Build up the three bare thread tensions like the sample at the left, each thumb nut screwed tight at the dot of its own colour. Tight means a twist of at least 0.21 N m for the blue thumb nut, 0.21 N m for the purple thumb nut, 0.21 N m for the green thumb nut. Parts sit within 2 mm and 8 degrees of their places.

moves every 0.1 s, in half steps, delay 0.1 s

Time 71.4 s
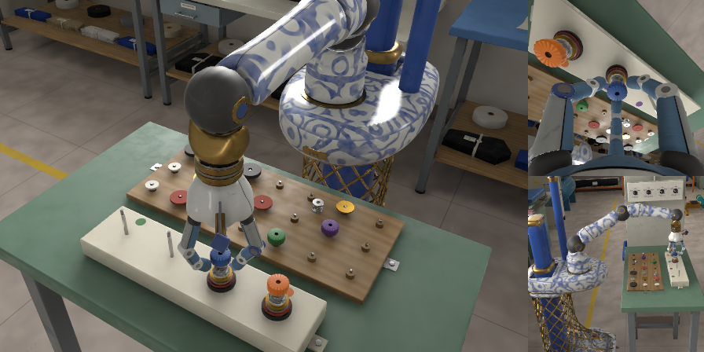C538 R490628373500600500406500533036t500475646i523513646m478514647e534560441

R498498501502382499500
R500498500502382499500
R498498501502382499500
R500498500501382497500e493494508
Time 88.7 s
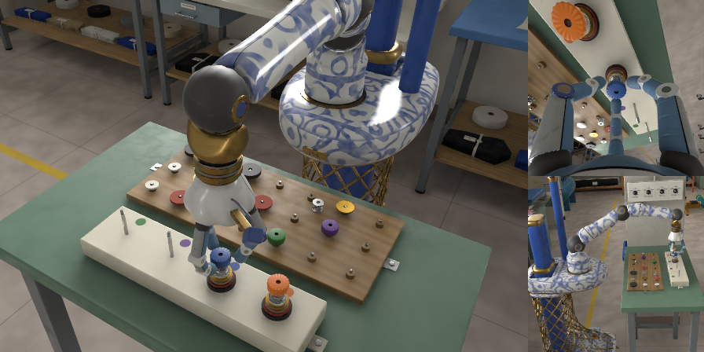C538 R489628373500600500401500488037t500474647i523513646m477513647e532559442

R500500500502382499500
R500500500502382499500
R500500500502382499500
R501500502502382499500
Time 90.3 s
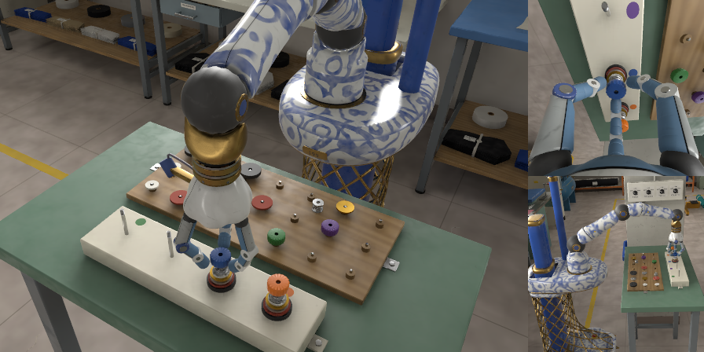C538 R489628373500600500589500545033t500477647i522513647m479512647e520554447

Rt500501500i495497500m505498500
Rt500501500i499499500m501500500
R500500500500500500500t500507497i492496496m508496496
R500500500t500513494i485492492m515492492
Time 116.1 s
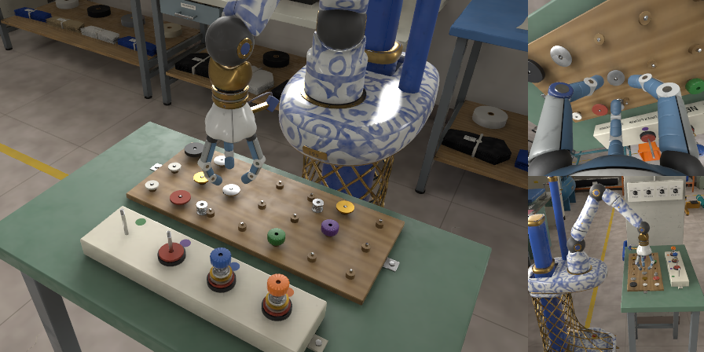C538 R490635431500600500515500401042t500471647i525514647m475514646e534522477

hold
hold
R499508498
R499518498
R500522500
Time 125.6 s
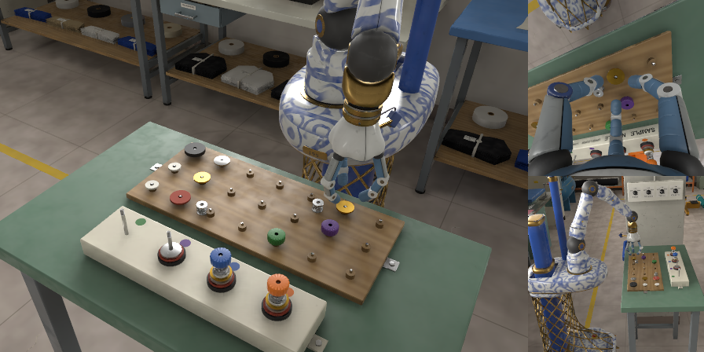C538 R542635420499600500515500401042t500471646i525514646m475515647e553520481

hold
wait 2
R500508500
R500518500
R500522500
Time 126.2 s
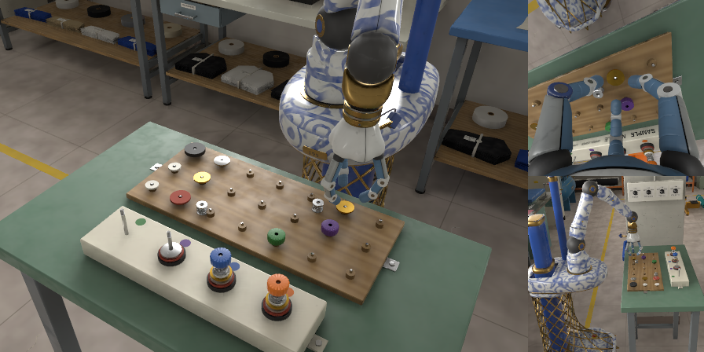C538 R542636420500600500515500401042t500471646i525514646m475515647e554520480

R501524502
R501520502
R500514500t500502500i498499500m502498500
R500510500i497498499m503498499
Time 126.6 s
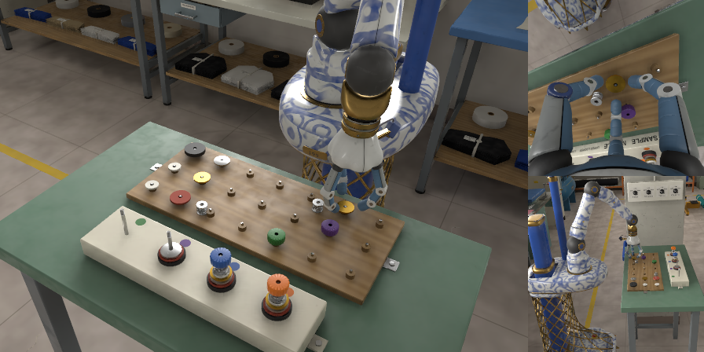C538 R542641420500600500515500401042t500471646i525514646m475515647e554522477

R500506500t500507498i491495497m509495497
Rt500501500i499499500m502499500
Rt500506498i494496498m507496498
Rt500499501i502501502m499501502
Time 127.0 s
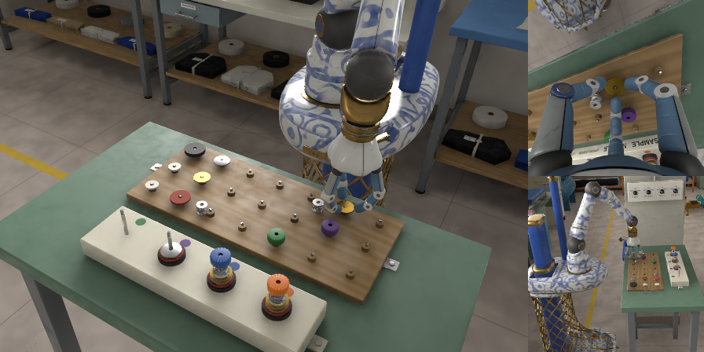C538 R542642420500600500515500401030t500476645i519511645m481511645e554523476

Rt500502501i499499501m502499501
Rt500502502i499500502
Rt500504501i497498501m503498501
Rt500505500i496498500m504498500
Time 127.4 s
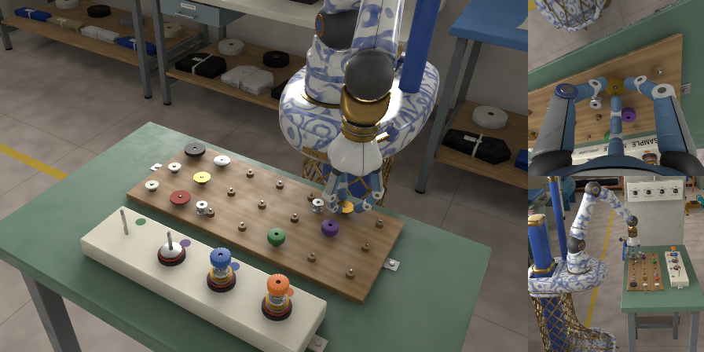C538 R542642420500600500515500401026t500478647i519511647m483510646e554523476

Rt500501500i495497500m504497500
Rt500504498i495497498m505497498
Rt500508497i491495496m508495496
Rt500508497i491495495m509495495
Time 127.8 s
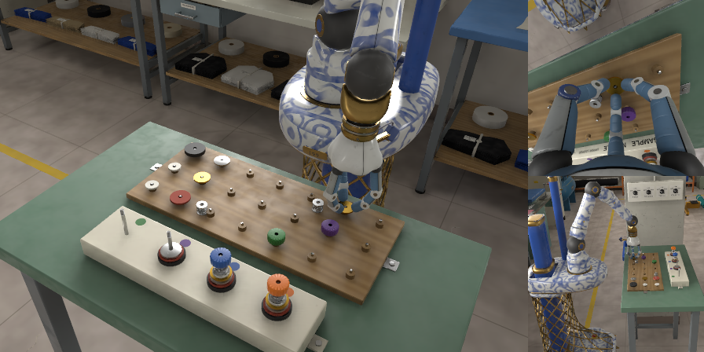C538 R542642420500600500515500401019t500482646i515508646m486508646e554522476

Rt500508497i490495495m510495495
R500502500t500509496i489494494m511494494
Ri488493494m512493494
Rt500510496i487493493m513493493
R500500500t500511495i486492492m514492492
R500488500
R497472499t500513494i484491491m516491491
R480452492i483490490m517490490
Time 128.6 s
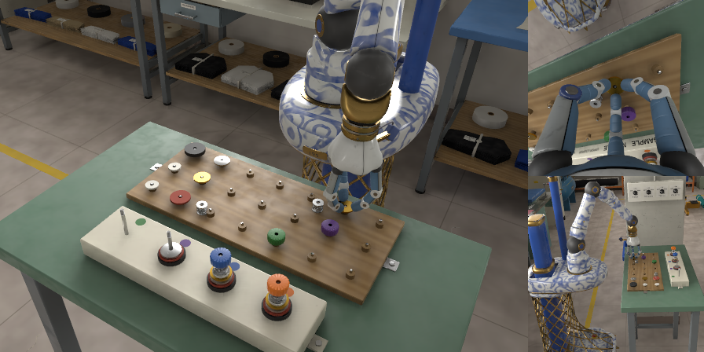C538 R542641420500600500515500401018t500483646i515508646m486508646e554522477

R458440482t500514493i482490489m518490489e490490516
R435444471
R420458463
R412470460
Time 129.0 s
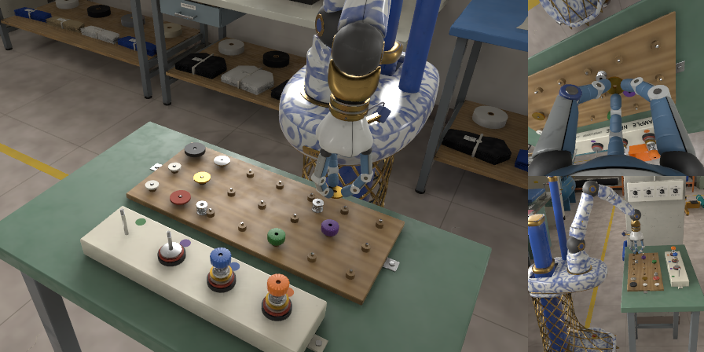C538 R534630416500600500515500401018t500483646i515508646m486508646e551520480

R410476459
R410480459
R409482457
R407484458
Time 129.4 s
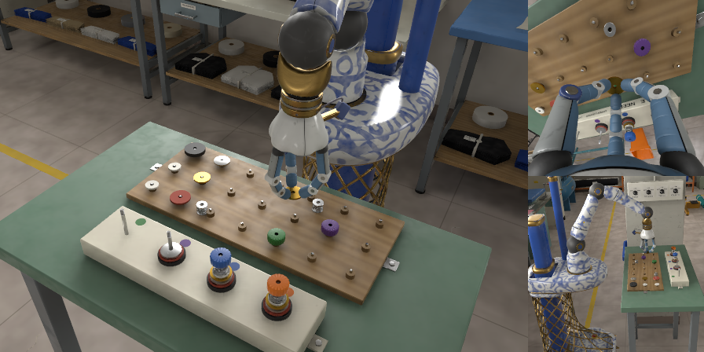C538 R515624407500600500515500401018t500483646i515508646m486508646e545524472

R408486460
R410488459
R409492457
R409496457e448556451
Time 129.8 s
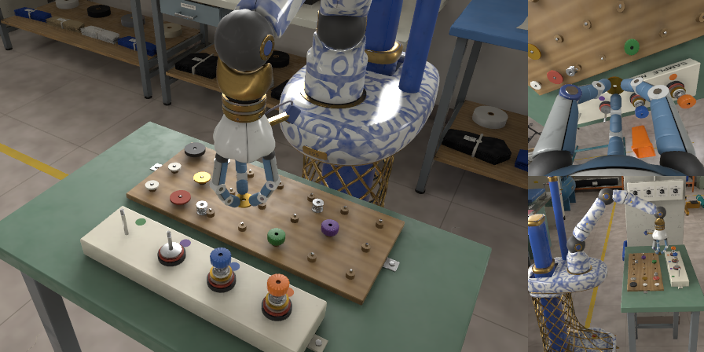C538 R494621397500600500515500401018t500483646i515508646m486508646e535532462

R410498459
R420502463
R434508469
R457510479
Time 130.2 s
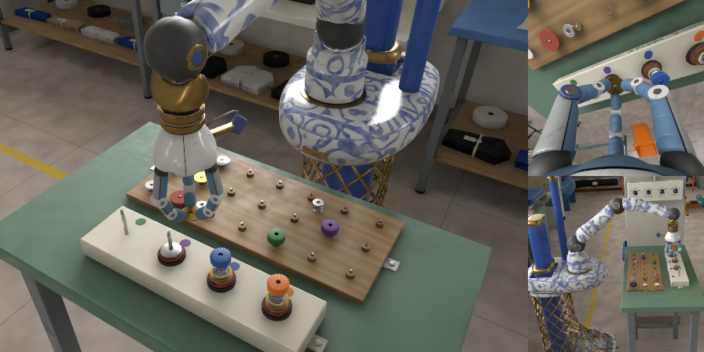C538 R475620388500600501515500401018t500483646i515508646m486508646e523546452

R477512489
R491506495
hold
R500500500
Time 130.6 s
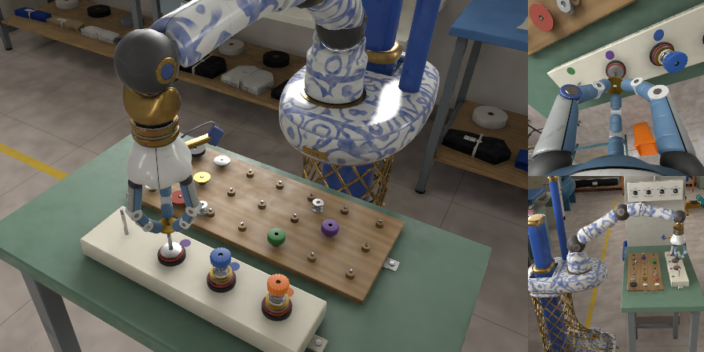C538 R469622385500600500515500401018t500483646i515508646m486508646e517553449

hold
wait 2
R500502500
R500506500
R500510500
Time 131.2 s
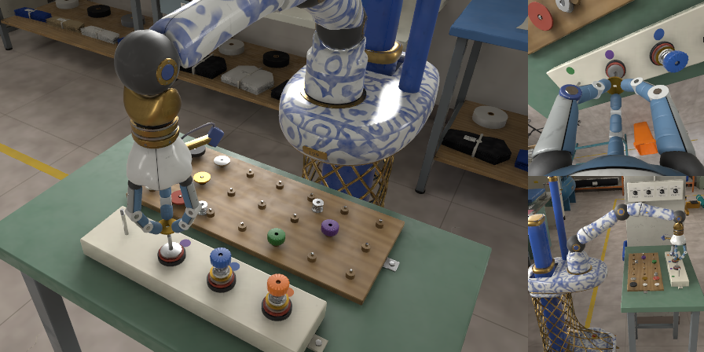C538 R469623384500600500515500401018t500483646i515508646m486508646e517553449

R500512500
R500516500
R500520500
R500526500
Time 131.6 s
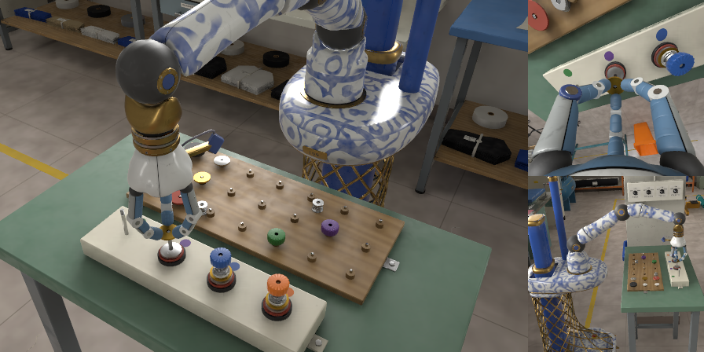C538 R469626384500600500515500401018t500483646i515508646m486508646e517553449

R500528500
R498528501
R498522501
R500514500
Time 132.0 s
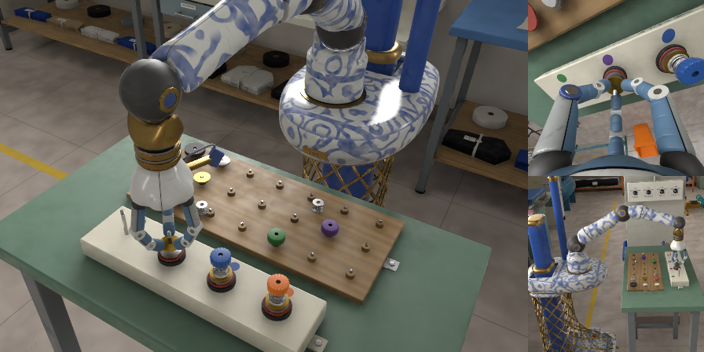C538 R469632384500600500515500401018t500483646i515509646m486509646e517555448

R500506500
R500502500t500510495i488493492m512493492
Rt500500499i498499498m501499498
Rt500493500i506503500m493503500
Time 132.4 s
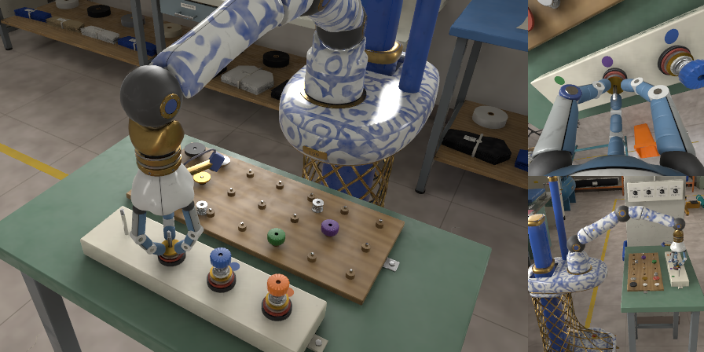C538 R469634384500600500515500401018t500483646i515509646m486509646e517555448

Rt500492501i507504501m492504501
Ri507504501
hold
Rm499501500
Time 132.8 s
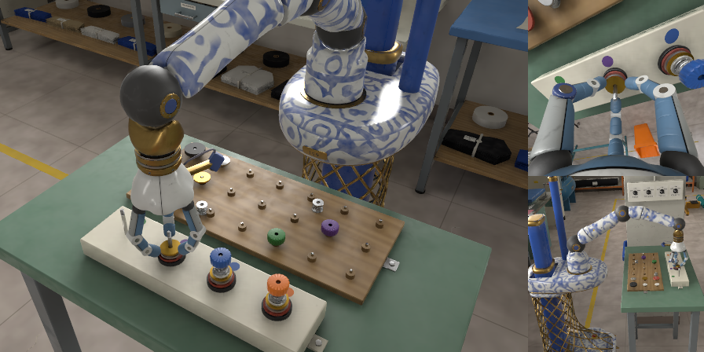C538 R469634384500600500515500401033t500475647i521512647m479512647e517555448

hold
hold
R500486500
R499470503
R498450510
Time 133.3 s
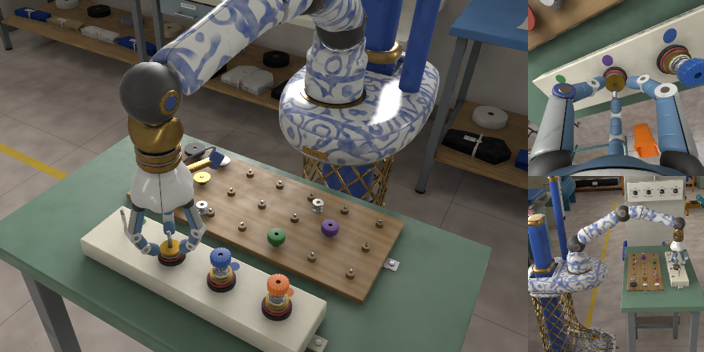C538 R469632384500600500515500401035t500475647i522513647m478513647e517555448

R499438521
R494448549
R490470578
R487490595e521438545
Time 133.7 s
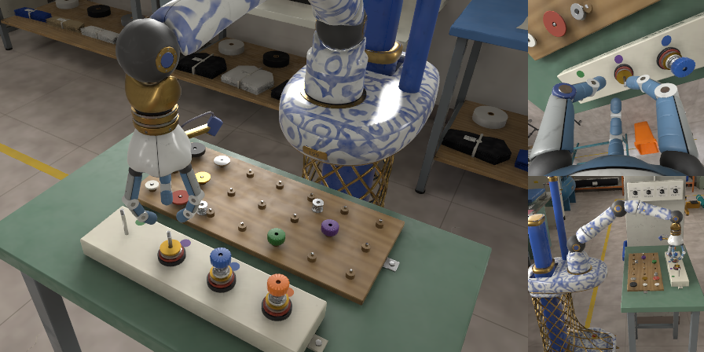C538 R468621392500600499515499401035t500475647i522513647m478513647e518547453

R488502601
R488510601
R486514602
R487516599
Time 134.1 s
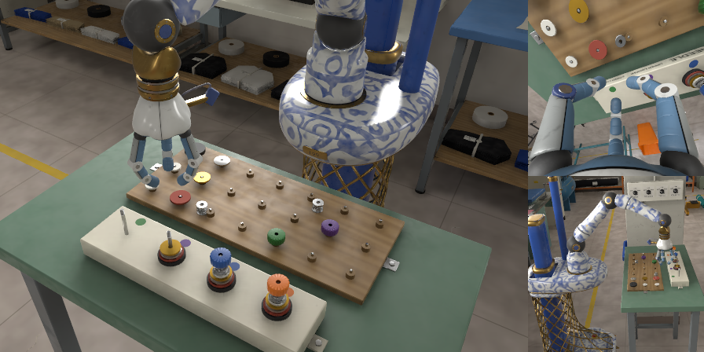C538 R465622414500600499515499401035t500475647i522513647m478513647e522534464

R487520599
R488524601
R488526596
R489532580
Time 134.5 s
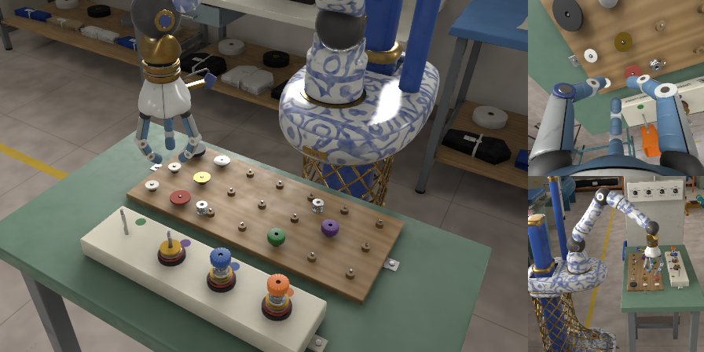C538 R462627436499600499515499401035t500475647i522513647m478513647e522527474

R492536562
R496530537
R499522516502500499500
R500512504
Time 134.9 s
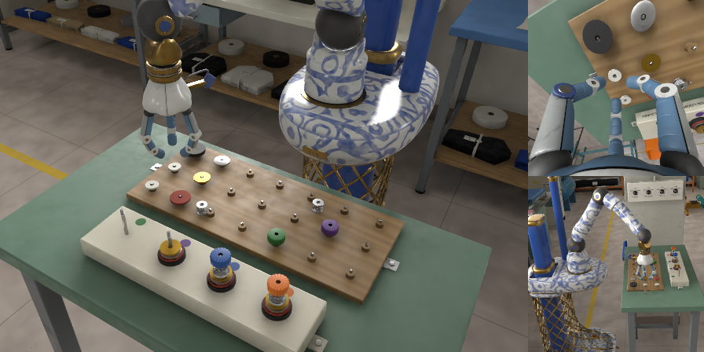C538 R460634447500600499515499401035t500475647i522513647m478513647e520525478

hold
R500500500
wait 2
R500508500
R500518500
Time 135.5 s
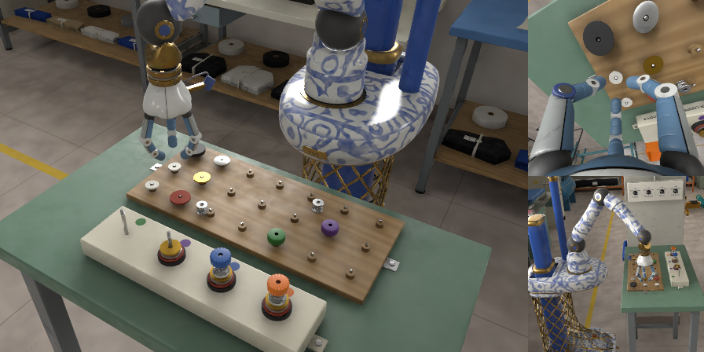C538 R460635447500600500515500401035t500475647i522513647m478513647e519526477

R500524500
R500524500
R502520499
R502516499t500503500i498499500m502499500e498508487
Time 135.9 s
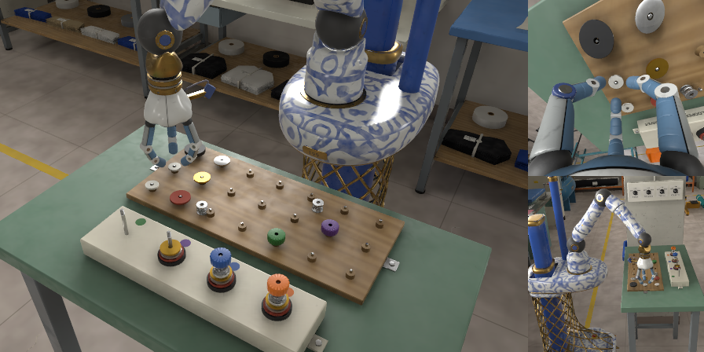C538 R460640447500600500515500401035t500475647i522513647m478513647e518527476

R500510500t500504499i497498499m503498499
R500506500t500508497i490494496m510494496
Rt500502499i499499499m502499499
Rt500498501i501501501m498501501
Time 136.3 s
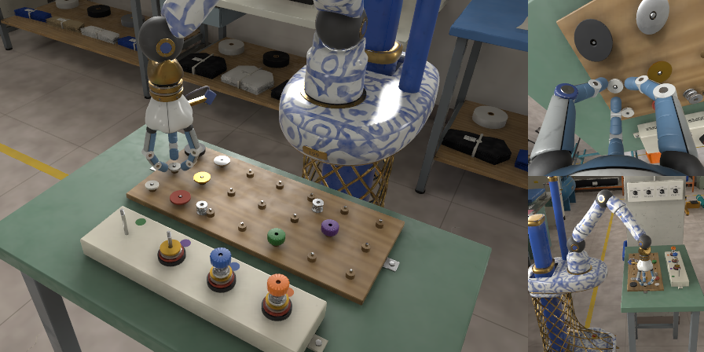C538 R460642447500600500515500401026t500479646i518511645m482510645e517528474

R500500500t500499501i502501502m498501502
Rt500503501i499499502m501499502
Ri497498501m503498501
Rt500504500i496498500m504498500
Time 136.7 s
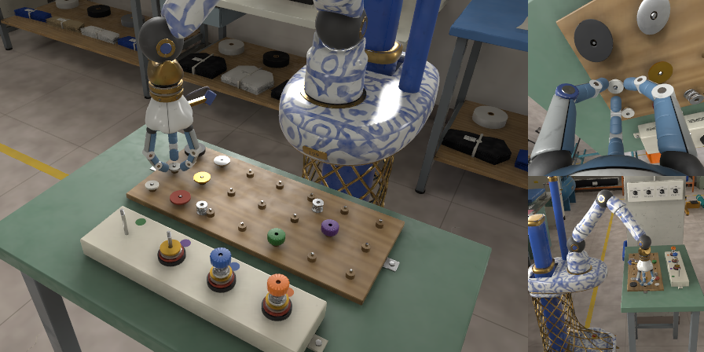C538 R460642447500600500515500401025t500480646i518511646m482510647e517529474

Rt500505500i495497500m505497500
Rt500505500i495497500m505497500
Rt500505500i495497500m505497500
Rt500505500i495497500m505497500
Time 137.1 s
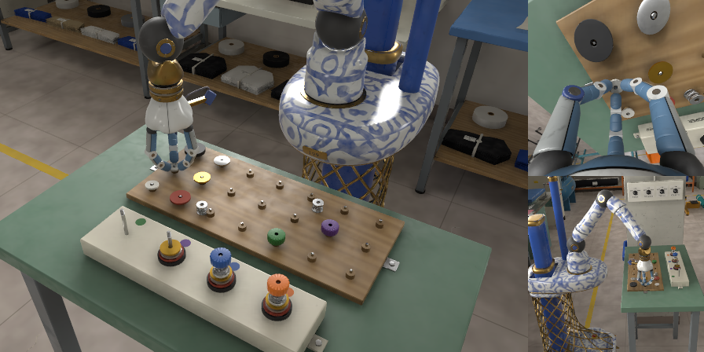C538 R460642447500600500515500401014t500486647i514508647m487507647e517528474

Rt500505497i493496496m507496496
Rt500510494i486492491m514492491
Rt500514492i482490488m518490488
Ri481490487m519490487
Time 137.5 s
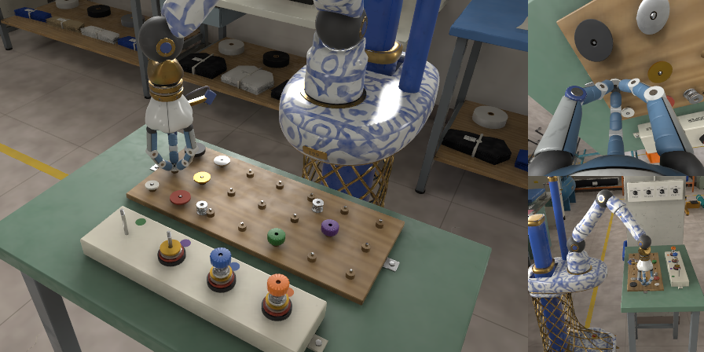C538 R460642447500600500515500401011t500487647i512507647m488506647e517528474

Rt500515492i481489487m520489487
hold
Ri480489487
R500498500
R500486500
R500468496
R502444477
R505430455
